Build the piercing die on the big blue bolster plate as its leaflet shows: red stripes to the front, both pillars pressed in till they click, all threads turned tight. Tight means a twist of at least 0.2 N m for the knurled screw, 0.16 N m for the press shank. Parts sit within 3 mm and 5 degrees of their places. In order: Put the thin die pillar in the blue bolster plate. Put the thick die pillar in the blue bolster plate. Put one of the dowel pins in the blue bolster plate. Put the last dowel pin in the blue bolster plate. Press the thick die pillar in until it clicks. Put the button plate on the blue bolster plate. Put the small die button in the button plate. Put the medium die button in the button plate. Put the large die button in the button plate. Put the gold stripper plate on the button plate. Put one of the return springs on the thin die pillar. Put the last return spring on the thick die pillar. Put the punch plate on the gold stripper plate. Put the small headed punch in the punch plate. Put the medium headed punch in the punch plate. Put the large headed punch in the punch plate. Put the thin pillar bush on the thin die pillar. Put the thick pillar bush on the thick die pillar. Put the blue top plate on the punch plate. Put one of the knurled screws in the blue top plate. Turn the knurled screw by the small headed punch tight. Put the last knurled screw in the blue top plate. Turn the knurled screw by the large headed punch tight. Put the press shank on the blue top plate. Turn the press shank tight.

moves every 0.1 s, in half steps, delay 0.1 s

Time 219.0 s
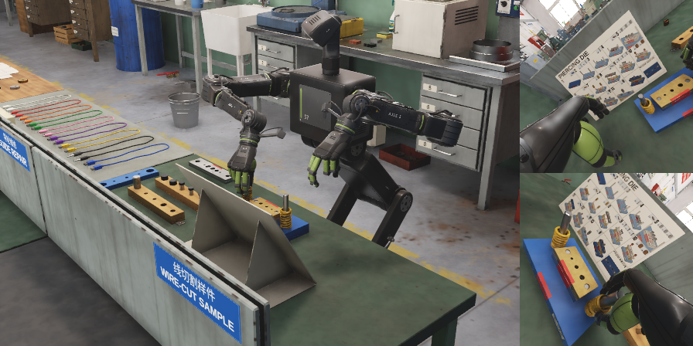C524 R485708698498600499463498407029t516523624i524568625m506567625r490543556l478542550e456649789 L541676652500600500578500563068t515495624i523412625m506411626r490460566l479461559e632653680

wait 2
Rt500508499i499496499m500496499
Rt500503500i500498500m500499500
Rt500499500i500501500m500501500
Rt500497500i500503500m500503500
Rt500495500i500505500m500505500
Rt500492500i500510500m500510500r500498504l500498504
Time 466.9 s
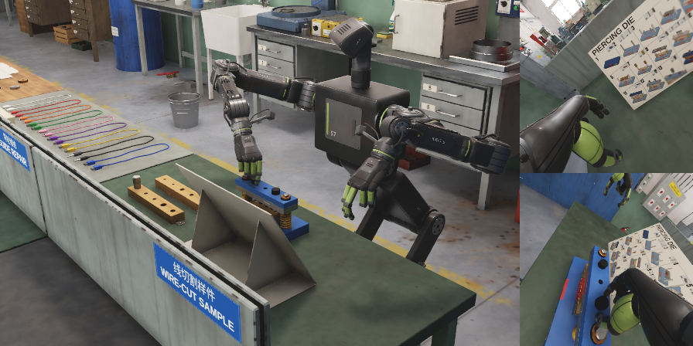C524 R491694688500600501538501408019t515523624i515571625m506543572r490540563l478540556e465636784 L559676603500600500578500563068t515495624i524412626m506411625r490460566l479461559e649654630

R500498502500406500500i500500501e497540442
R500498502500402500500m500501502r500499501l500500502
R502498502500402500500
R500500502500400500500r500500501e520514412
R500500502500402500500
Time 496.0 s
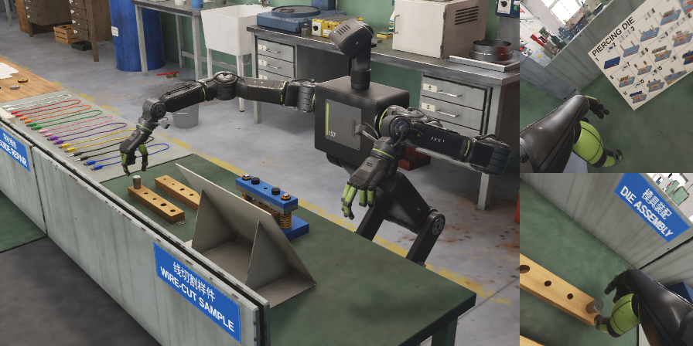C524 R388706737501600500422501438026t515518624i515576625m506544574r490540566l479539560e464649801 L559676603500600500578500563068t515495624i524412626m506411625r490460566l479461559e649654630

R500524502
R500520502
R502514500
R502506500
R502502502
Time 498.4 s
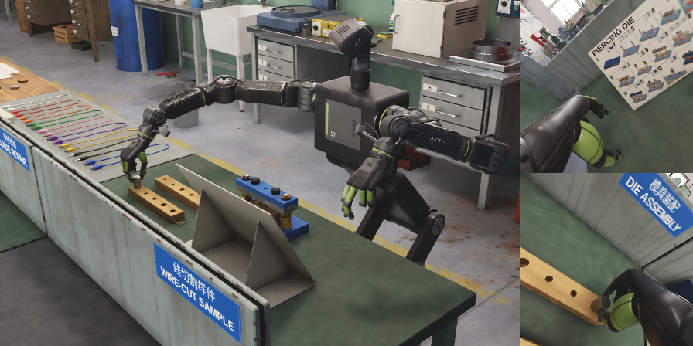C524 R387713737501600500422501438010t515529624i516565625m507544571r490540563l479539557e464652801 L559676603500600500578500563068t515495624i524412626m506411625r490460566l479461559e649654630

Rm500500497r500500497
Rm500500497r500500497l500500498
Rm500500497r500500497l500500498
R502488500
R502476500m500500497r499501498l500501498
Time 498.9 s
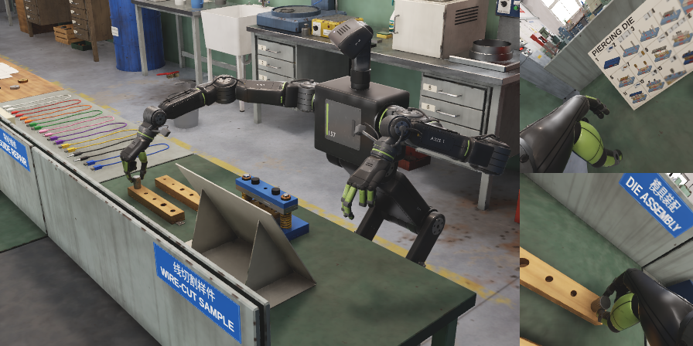C524 R388712737501600500422501438010t515529624i515565625m507544566r491540559l479540553e464652801 L559676603500600500578500563068t515495624i524412626m506411625r490460566l479461559e649654630

R502458500
R502444502e504476502
R512440497498496500500i502487496m500501498r500501499l500501499e505472507
R529448487498490500500
R553458475500484500500
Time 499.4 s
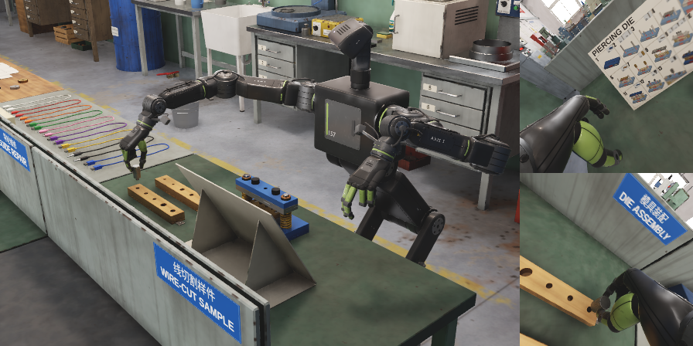C524 R390700736501600499424500435011t515529624i516565625m507545563r490541557l478541551e465647803 L559676603500600500578500563068t515495624i524412626m506411625r490460566l479461559e649654630

R574462463500478500500r500501499
R589466456500474500500
R593468454500472500500e508484519
R593472454500472500500e507480511
R593474452500472500500
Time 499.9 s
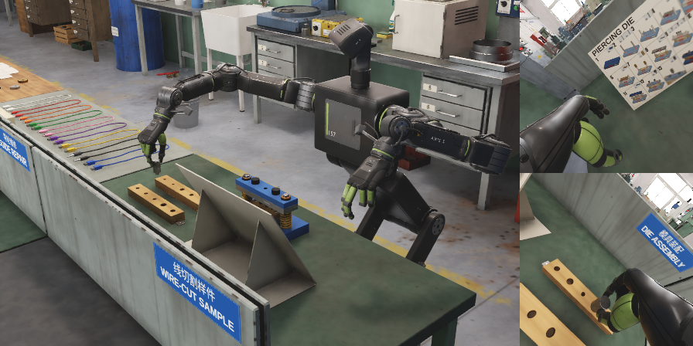C524 R410692725500600500439500421011t515529624i516565625m507545563r490542556l478541551e467643808 L559676603500600500578500563068t515495624i524412626m506411625r490460566l479461559e649654630

R593476454500472500500
R591476454500470498500
R591476454500470498500
R593474452498472500500e499484486
R593474454498472500500e498482480
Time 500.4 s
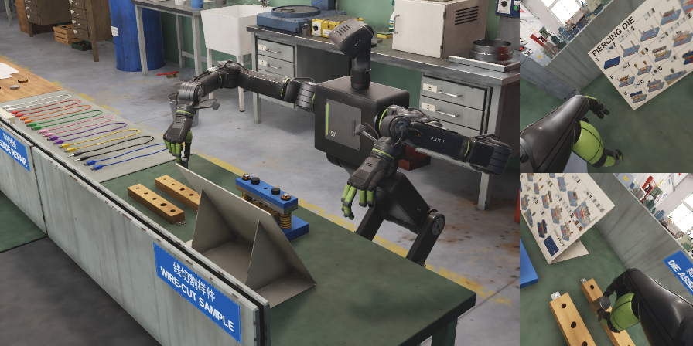C524 R438686711500600500465500406011t515529624i516565625m507545563r490542556l478541551e468639807 L559676603500600500578500563068t515495624i524412626m506411625r490460566l479461559e649654630

R593476454500472500500e496484474
R593476454500472500500e497482468
R591476454500472500500e497482464
R591476454500472500500e496484457
R590476456500472498500e498480456
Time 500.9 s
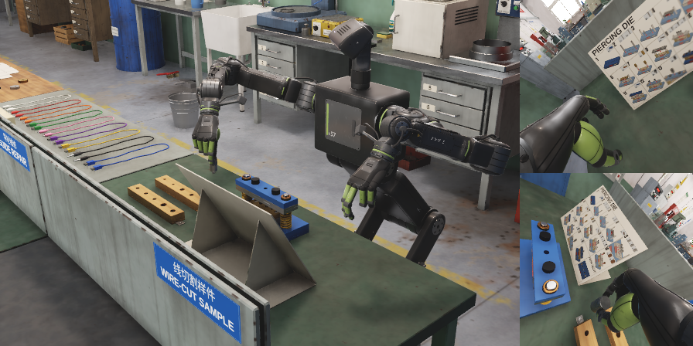C524 R460681699499600500489500401011t515529624i516565625m507545563r490542556l478541551e467635801 L559676603500600500578500563068t515495624i524412626m506411625r490460566l479461559e649654630

R592478456500472498500
R593480454498472500500
R591484454498472500500
R590490456500472500500e504486438
R584500460500474500500e506490440
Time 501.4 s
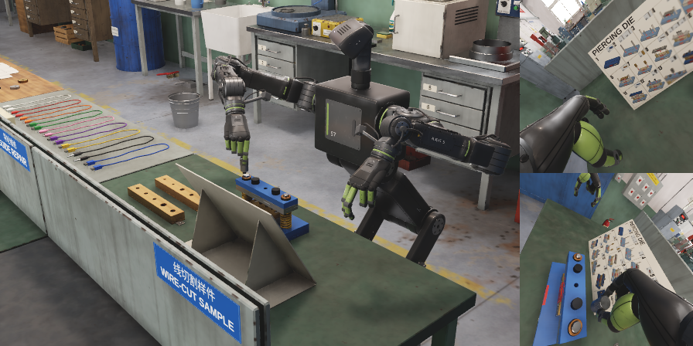C524 R488676684500600500519500402011t515529624i516565625m507545563r490542556l478541551e467630783 L559676603500600500578500563068t515495624i524412626m506411625r490460566l479461559e649654630

R567514468498478500500e505500448
R544522480498484500500e501508464
R523522492500492500500e498510480
R508516499500496498500e499506490
Re498506498
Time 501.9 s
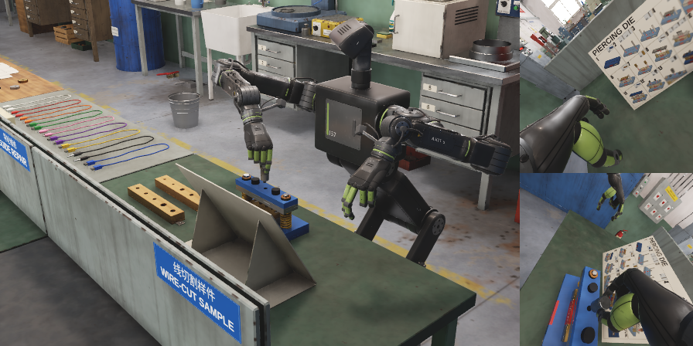C524 R499682678500600500531500405011t515529624i516565625m507545563r490542556l478541551e467631774 L559676603500600500578500563068t515495624i524412626m506411625r490460566l479461559e649654630

hold
R500496504
hold
hold
Rt502513496r500501500
R500498504
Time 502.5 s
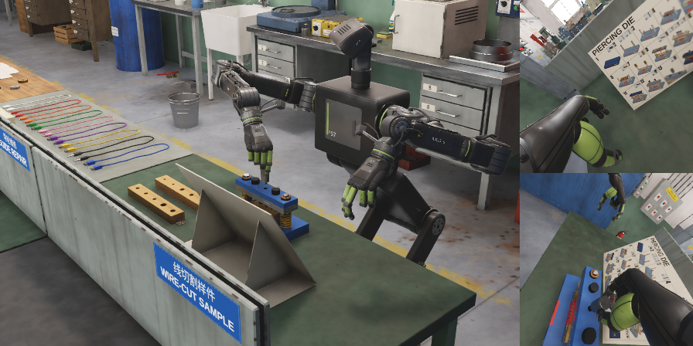C524 R499682679500600500532500405011t515529624i516565625m507545563r490542556l478541551e467632774 L559676603500600500578500563068t515495624i524412626m506411625r490460566l479461559e649654630

hold
R500496504
hold
R500496504
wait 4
R502498502
R502502502
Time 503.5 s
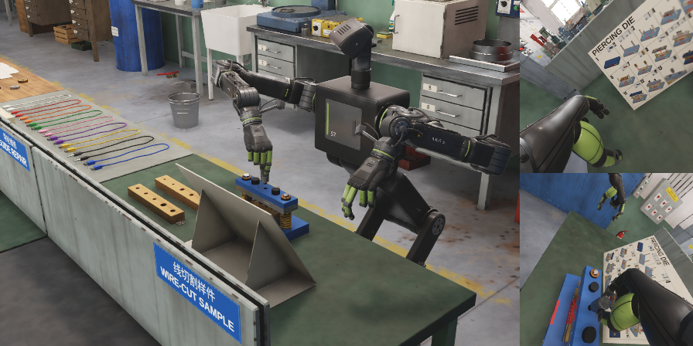C524 R499682679500600500531500405011t515529624i516565625m507545563r490543556l478541551e467632774 L559676603500600500578500563068t515495624i524412626m506411625r490460566l479461559e649654630

R502506502
R500506502502500500500
R500504502
R500504502
R502506504500500498500
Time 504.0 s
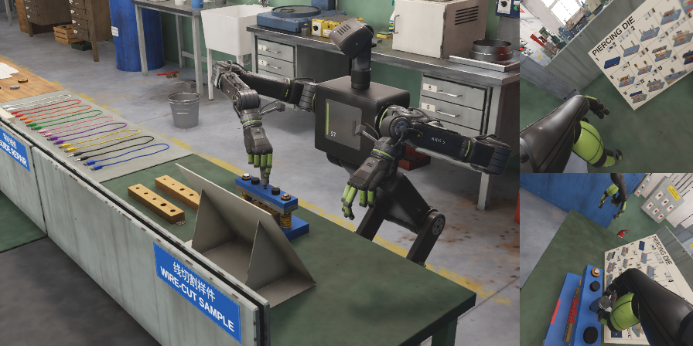C524 R499684679500600501531501405011t516529624i516565625m507545563r490543556l478541551e467633774 L559676603500600500578500563068t515495624i524412626m506411625r490460566l479461559e649654630

R502504504
R500502504
R500502502
hold
hold
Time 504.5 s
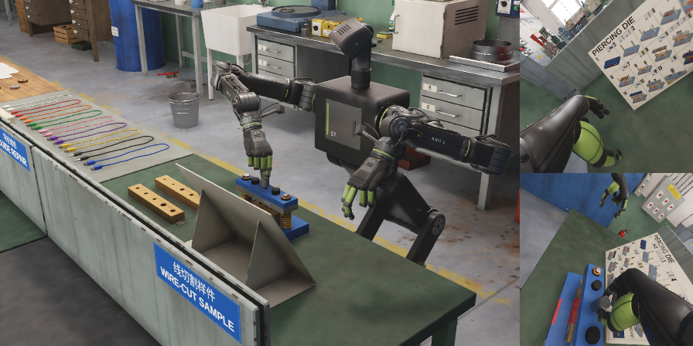C524 R499686679501600501532501405011t516529624i516565625m507545563r490543556l478541551e467634773 L559676603500600500578500563068t515495624i524412626m506411625r490460566l479461559e649654630

R500496504
hold
hold
R500496504500522500500
R500498504500546502500e516454503
R500498504500562502500
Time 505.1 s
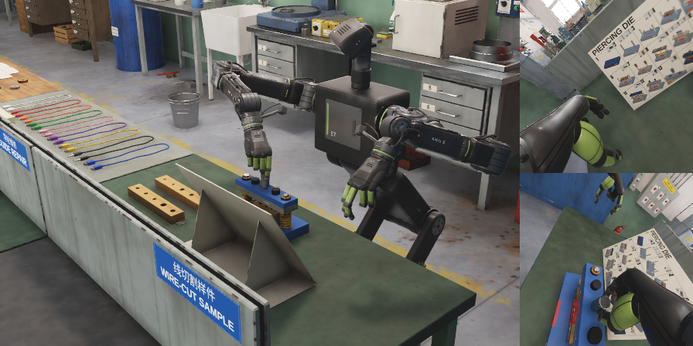C524 R499686679501600501515501401010t516529624i516565625m507545563r490543556l478541551e468629774 L559676603500600500578500563068t515495624i524412626m506411625r490460566l479461559e649654630

R500496504498572502500
R500498504498580502500
R500498504500586500500
R500496504500590500500e542454442
R500496504498594502500
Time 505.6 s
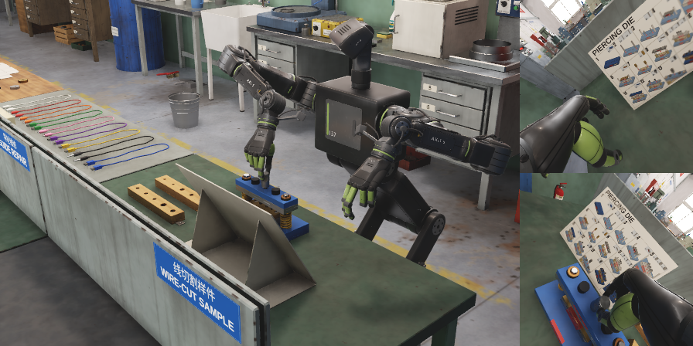C524 R499686679501600501451501413010t516529624i516565625m507545563r490543556l478541551e474618769 L559676603500600500578500563068t515495624i524412626m506411625r490460566l479461559e649654630

R500496504498596502500e557464423
R500496504500594500500
R500496504500594500500
R500496504500596500500e555494427
R500496502500588500500
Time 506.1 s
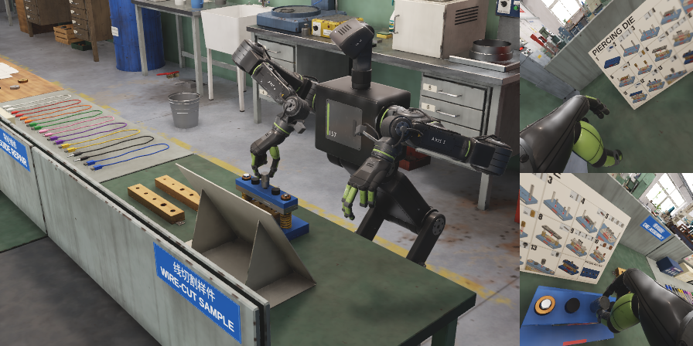C524 R499686679500600500400500493011t516528624i516564625m507545563r490543556l478541551e491610746 L559676602500600500578500563068t515495624i524412626m506411625r490460566l479461559e649654630

R500496502500570500500
R500496504500546500500t501515496i501489497e513518469
R500496504500522500500
hold
hold
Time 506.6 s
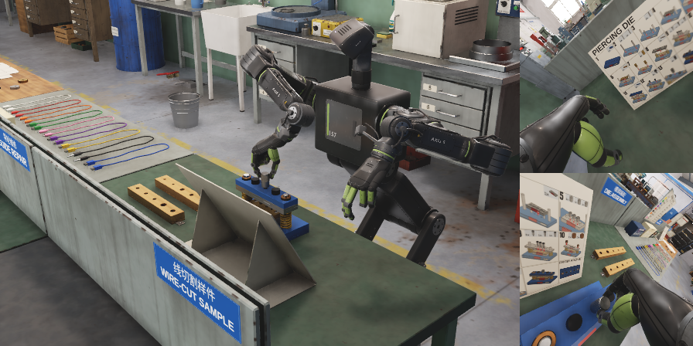C524 R500686679499600500405499530011t514528624i515563625m507545563r490543556l478541551e495613738 L559676603500600500578500563068t515495624i524412626m506411625r490460566l479461559e649654630

Rt502512497i501491498
R498498504498494498500t501505499i501497499
R498498504498474498500t500499500i500501500
R498498502500448498500t500497500i500503500
R498498502500422498500t500497500i500504500
R500500502500404498500e451498568
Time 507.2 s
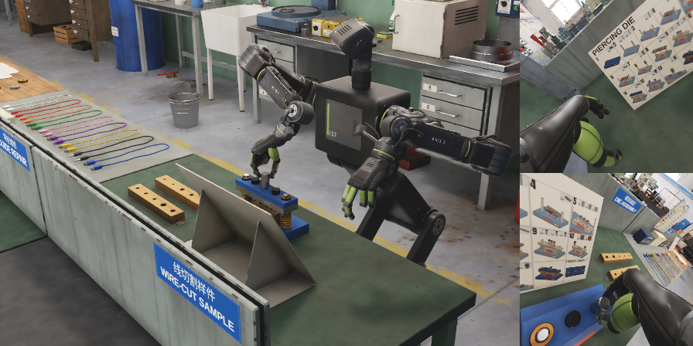C524 R499686679500600500400500503015t515525624i516566625m507545563r490543556l478541551e490612745 L559676603500600500578500563068t515495624i524412626m506411625r490460566l479461559e649654630

R500500502500394498500t500499500
R502500502500392498500e440520585
R502500504498392498500i500501500m500499504r500499502l500499501
R502498504498394500500i499502500m500498507r500499504l500498505e446542579
R502498502498402500500m500499508l500499504
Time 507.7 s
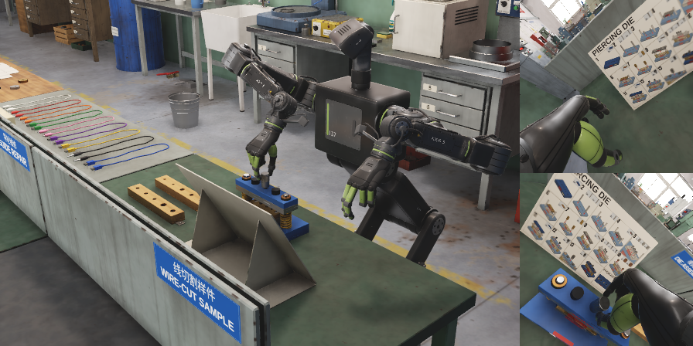C524 R499686679501600501435501424018t515524624i516568625m507544563r490543557l478541551e477616763 L559676603500600500578500563068t515495624i524412626m506411625r490460566l479461559e649654630

R502498502498414498500m500500506r500499506l500499503
R502500502498420498500m500500502l500500502
R502498500498422498500m499500502r500499504
R500498502498422498500m499500502l501500502
R500498504498420500500r500500502
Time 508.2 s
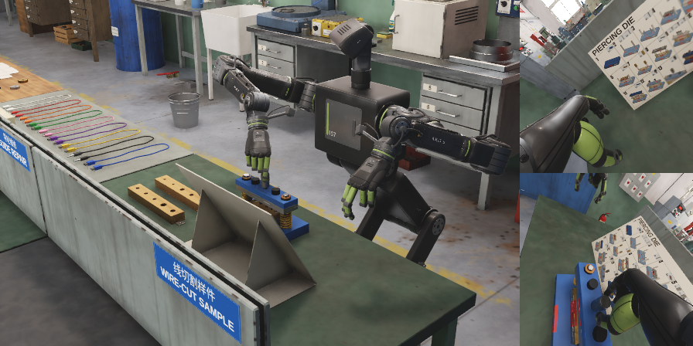C524 R499686679500600501511500401018t514523624i515570625m507543572r490541564l478540557e468629774 L559676603500600500578500563068t515495624i524412626m506411625r490460566l479461559e649654630

R500498504498418500500m500501502l500500502
R500498502500412500500l500500502
R500498502500404500500
R502498502498396500500e517532421
R502498502498394502500
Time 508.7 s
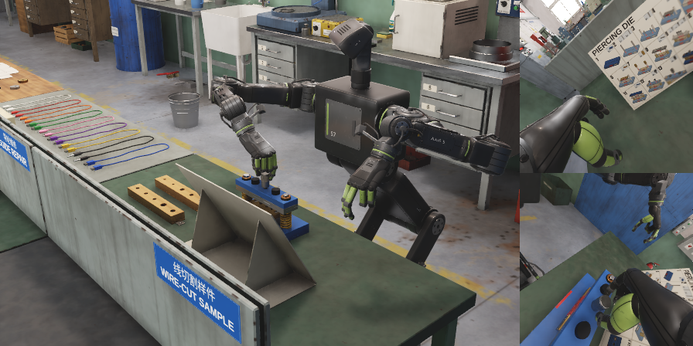C524 R499686679501600500580500440019t514523624i515571625m506544574r490541566l478539559e466646765 L559676603500600500578500563068t515495624i524412626m506411625r490460566l479461559e649654630

R500498502498396502500
R500498504500412502500e540500417
R500498504502434502500
R500498504502464502500
hold
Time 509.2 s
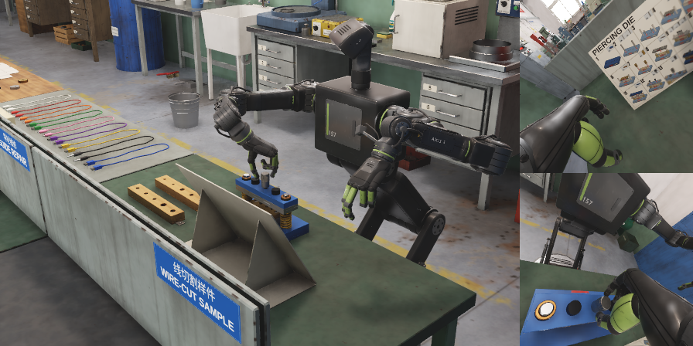C524 R499686679501600500597499524019t514523624i515571625m506544574r490541566l479539559e475648743 L559676602500600500578500563068t515495624i524412626m506411625r490460566l479461559e649654630

hold
Rt500504500i500496500
R500500502
R500500502498502502500t500504500i500496500
Rt500504500i500496500
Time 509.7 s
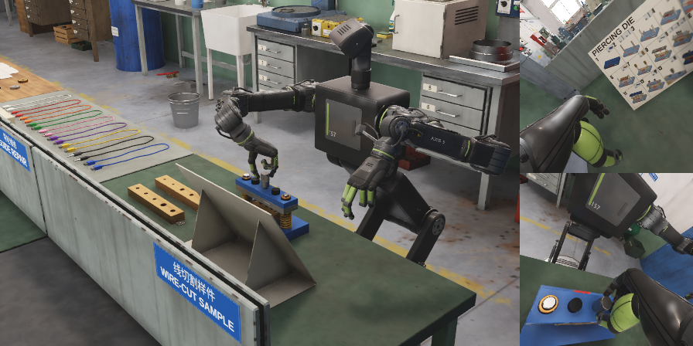C524 R499687679501600500597499525014t515527624i515568625m506544574r490541566l479539559e475648743 L559676603500600500578500563068t515495624i524412626m506411625r490460566l479461559e649654630

R500498504500502502500i500501500
R500500504500506502500t500503500i500501500
R500500502500526500500t501500500i500498500
R502500502500550500500t501504499i501493499m500500499r500500499l500500499e478496540
R502500504500576500500t501506498i501490498m500500497r500500497l501500497
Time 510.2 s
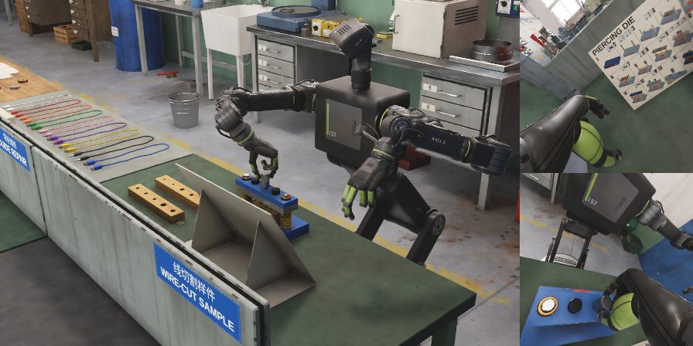C524 R499687679499600500599501511012t515529624i515568626m506544574r490541566l479539559e472648748 L559676602500600500578500563068t515495624i524412626m506411625r490460566l479461559e649654630

R500498504498596500500i501492498
R498498504498606500500t501506498m500500497r500500497l501500497e467482591
R498498504498608500500t502507498i501491498m500500497r500500497l500500498
R500498502496600500500t501508498i501489497m500500497l500500498e491448571
R500498502496590500500t501509498i501488497m500500497r499500497l500501498
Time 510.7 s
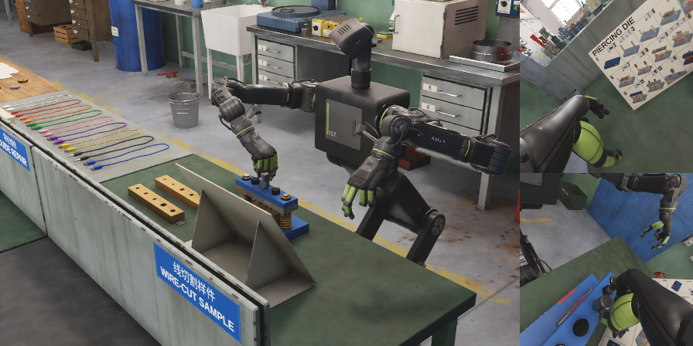C524 R499687679499600501576501435010t515531623i516567625m506544570r491541562l479539556e466644766 L559676603500600500578500563068t515495624i524412626m506411625r490460566l479461559e649654630

R498498502498584500500m500500497l500501498e513430535
R498498502498580500500m500500497r500501497l500501498
R498498502498576500500m500500497r500501497l500501498
R498498502498576500500
R498498502500578500500i501490497m500501497r500501498l500501499e523462474
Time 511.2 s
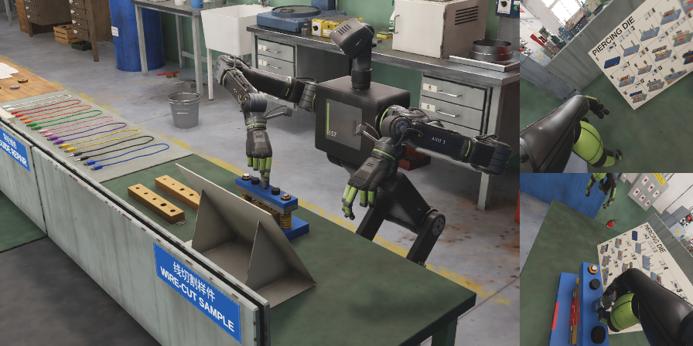C524 R499687679499600500501500400010t515530624i516566625m506544565r490541557l478541552e471623773 L559676603500600500578500563068t515495624i524412626m506411625r490460566l479461559e649654630

R496498502500582500500e516484461
R496498502498592500500
R498498502498602502500
R498498502498606502500
R498498502500608500500e559474411
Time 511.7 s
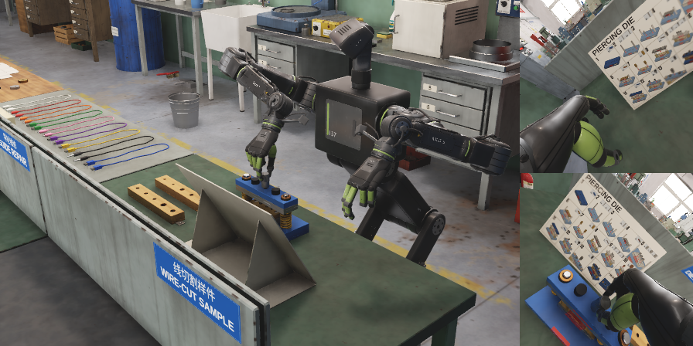C524 R499687679500600500425499434011t516529624i516564625m506545562r490542556l478542551e479617757 L559676603500600500578500563068t515495624i524412626m506411625r490460566l479461559e649654630

R496498504500608500500i501493498r499501500
R498498504500606500500e558494421
R498498504500590500500e554494437
R498496504500568500500
R498496504500538500500
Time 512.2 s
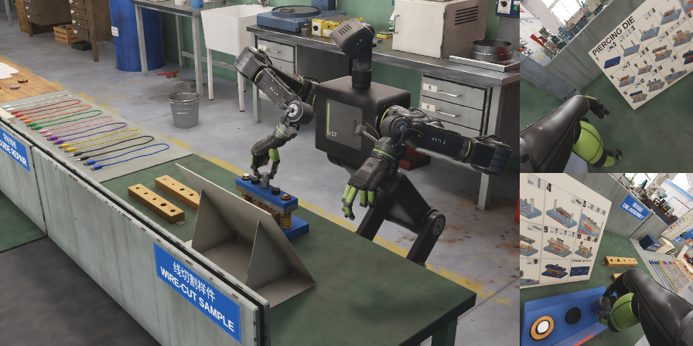C524 R499687679499600499402499519012t513528624i516563624m506545562r489543556l478542551e492615739 L559676602500600500578500563068t515495624i524412626m506411625r490460566l479461559e649654630

R498498504500514500500t503512497
Rt504512497
hold
R500498502500500500500
Ri500495499
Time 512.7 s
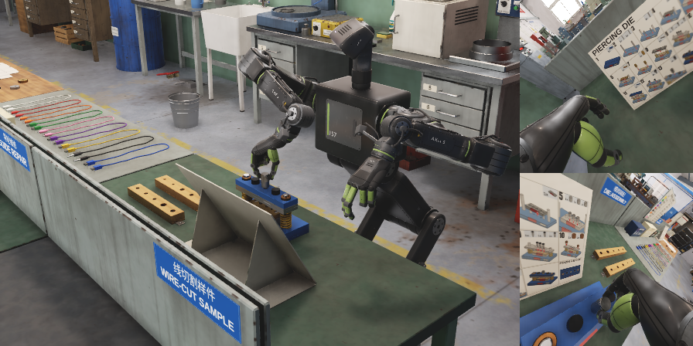C524 R499687679499600499405499530012t514527624i516563624m506545562r489543556l478542551e493615738 L559676603500600500578500563068t515495624i524412626m506411625r490460566l479461559e649654630

Rt503513497
hold
Rt503512497
Rt501505499i500498499
R498496504502498496500t500499500i500501500
R496496504502482496500t500497500i500503500
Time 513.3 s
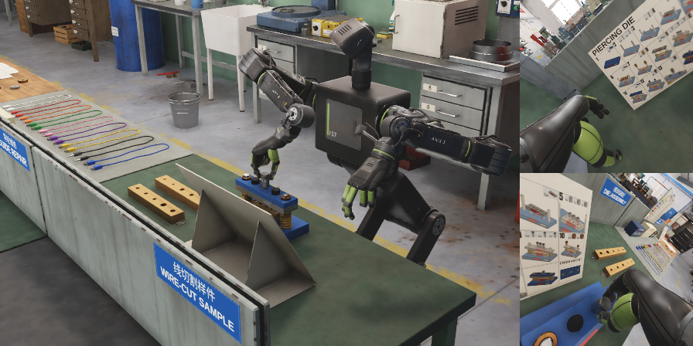C524 R499687679498600499405498530012t514527624i515564625m506545562r489543556l478542551e493615738 L559676603500600500578500563068t515495624i524412626m506411625r490460566l479461559e649654630

R498498502500458496500t500496500i500505500
R500498504500430498500i500503500
R502498504500408498500e458494562
R502498504500396498500
R502498502500394498500i500501500m500499502r500499501l500499501
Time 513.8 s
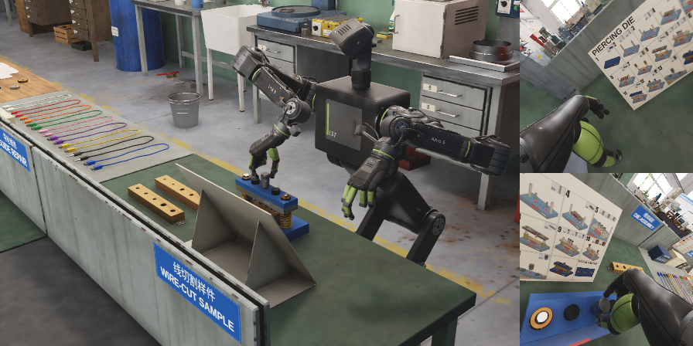C524 R499687679500600500404500471019t514522625i515568625m506545562r489543556l478542551e483614752 L559676603500600500578500563068t515495624i524412626m506411625r490460566l479461559e649654630

R502500502500394498500t501500500m500499506r500498504e444530581
R502500502500394498500i500502501r500499503l501498504
R502498502498400498500m500500506r500499506l501497504
R502498502498410498500m500500506l501499505e465544553
R502498502498416498500m500500505r500499505
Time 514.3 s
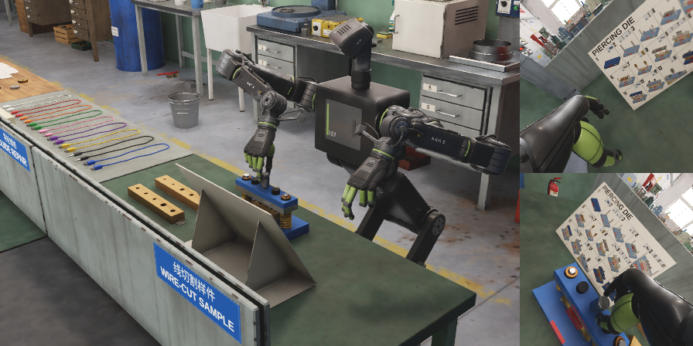C524 R499687679500600501470501405020t514522625i515570626m506544570r490541562l478539556e470625771 L559676603500600500578500563068t515495624i524412626m506411625r490460566l479461559e649654630

R502498502498418498500r500500502l500501503
R500500502500420498500r500500502l500500502
R500498502500420498500m500500501
R500498504498416498500
R500498504498414500500
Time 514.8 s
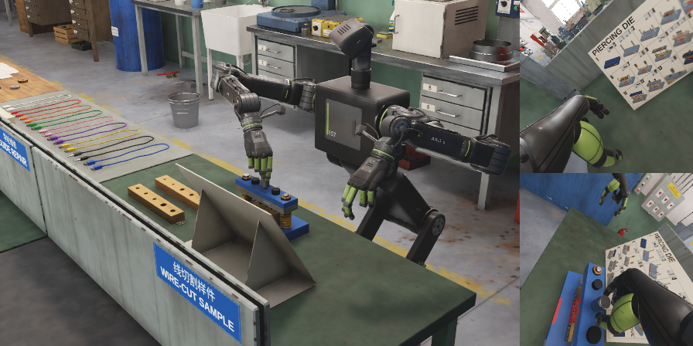C524 R499687679501600501545501411020t514522625i515570626m506544574r490540566l478539559e465640771 L559676603500600500578500563068t515495624i524412626m506411625r490460566l479461559e649654630

R500498502500406500500
R502498502500396500500
R502498502498392498500e529522408
R500498502498396500500
R500498502500412500500
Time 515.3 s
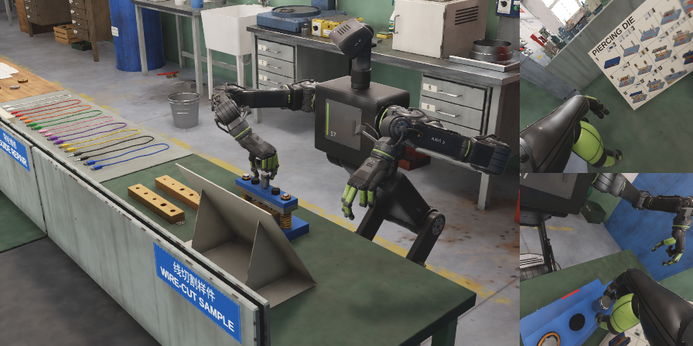C524 R499686679501600500598499483020t514522625i515570626m506544574r490540566l478539560e470649751 L559676602500600500578500563068t515495624i524412626m506411625r490460566l479461559e649654630

R500500504502432502500
R500498504500460502500e523490464
hold
hold
hold
